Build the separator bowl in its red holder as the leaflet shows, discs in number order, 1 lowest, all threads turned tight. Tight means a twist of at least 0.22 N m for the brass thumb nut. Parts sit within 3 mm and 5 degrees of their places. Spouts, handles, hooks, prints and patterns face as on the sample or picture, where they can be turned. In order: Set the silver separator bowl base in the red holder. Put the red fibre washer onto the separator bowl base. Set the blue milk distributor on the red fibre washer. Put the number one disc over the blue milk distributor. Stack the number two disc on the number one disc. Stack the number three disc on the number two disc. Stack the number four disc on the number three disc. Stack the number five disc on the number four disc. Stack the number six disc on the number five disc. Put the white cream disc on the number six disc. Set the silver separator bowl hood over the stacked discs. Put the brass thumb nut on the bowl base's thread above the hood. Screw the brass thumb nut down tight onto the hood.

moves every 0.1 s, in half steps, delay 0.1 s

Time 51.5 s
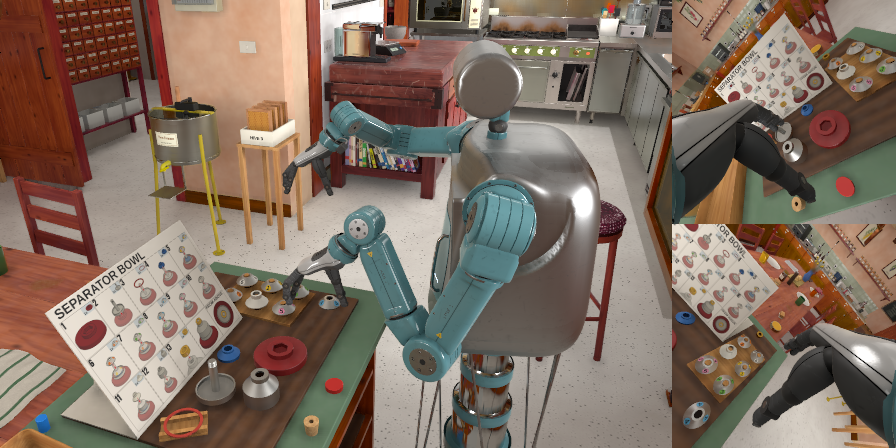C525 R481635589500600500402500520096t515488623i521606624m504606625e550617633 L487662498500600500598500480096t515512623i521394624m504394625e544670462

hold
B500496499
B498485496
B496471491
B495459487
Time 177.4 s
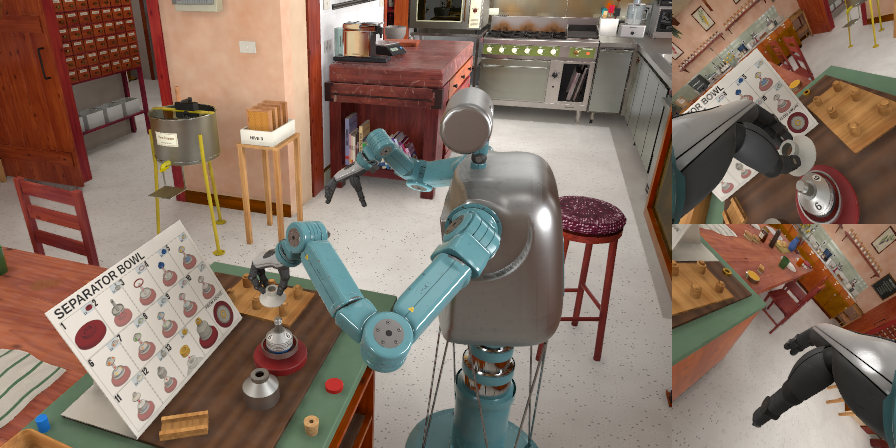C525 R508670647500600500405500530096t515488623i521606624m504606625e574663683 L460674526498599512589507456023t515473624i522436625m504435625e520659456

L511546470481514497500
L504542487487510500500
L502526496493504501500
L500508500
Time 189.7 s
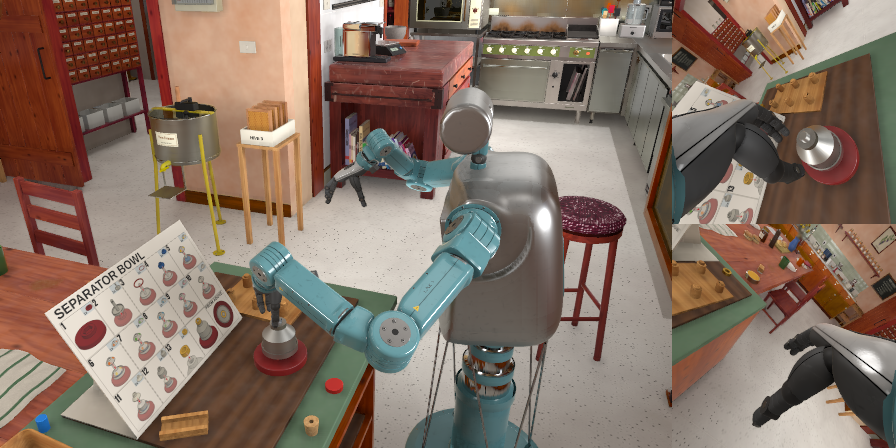C525 R508670647500600500405500530096t515488623i521606624m504606625e574663683 L459681511501600500541500409049t515486624i521421625m504421625e522657453

L479492453500462500500
L476494450500462500500
L477496453500462500500
L478496455500462500500
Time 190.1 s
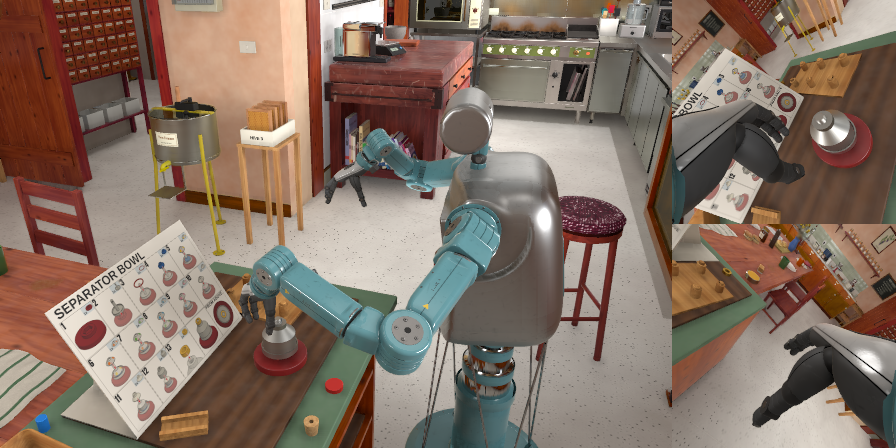C525 R508670647500600500405500530096t515488623i521606624m504606625e574663683 L454680501500600500565500424049t515486624i521421625m504421625e527653448

L482496464500462500500
L486496470499466502500
L485496468497478501500
L483498467500490500500
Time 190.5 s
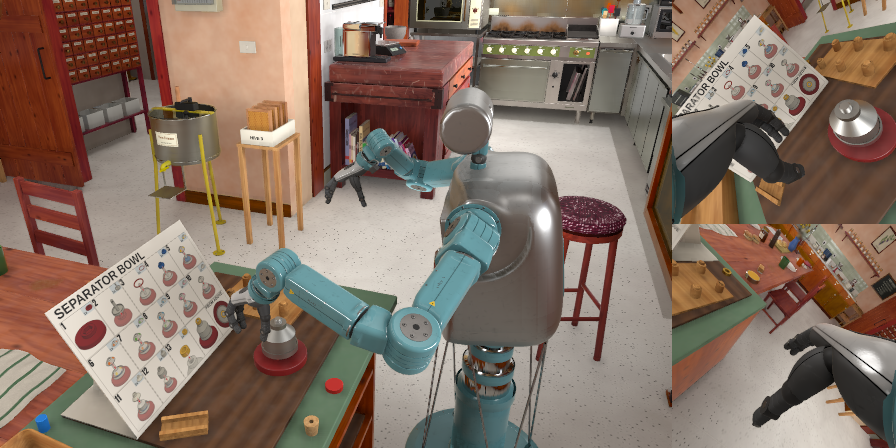C525 R508670647500600500405500530096t515488623i521606624m504606625e574663683 L451679494500600500582500443049t515486624i521421625m504421625e530650445

L489498477
L497500492
hold
hold
B500500497
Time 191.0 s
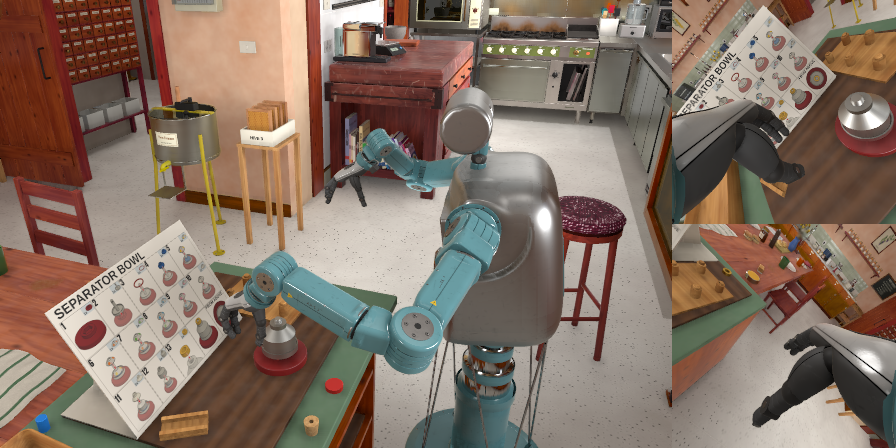C525 R508670647500600500405500530096t515488623i521606624m504606625e574663683 L449678490500600500584500445049t515486624i521421625m504421625e530649444

L500500500 B500500489
B500500478
B500500466
B500500455
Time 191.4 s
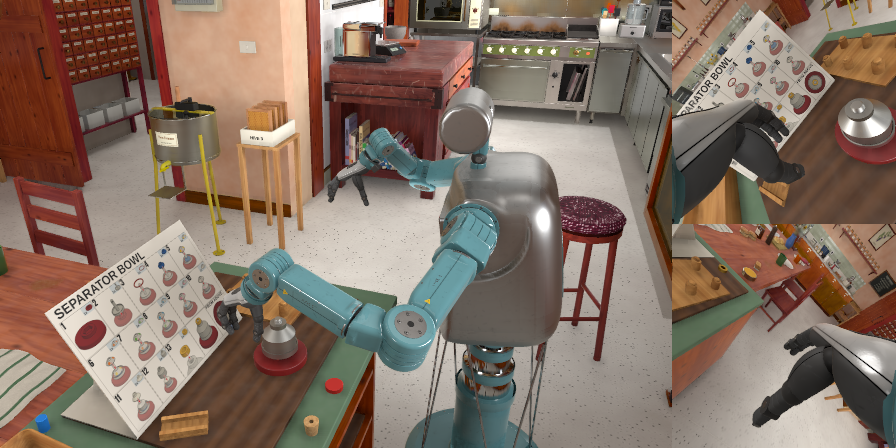C525 R511669650500600500406500534096t515488623i521606624m504606625e578663684 L447679495500600500582500442049t515486624i521421625m504421625e526649447

B500500446
B500500439
B500500432
B500500428
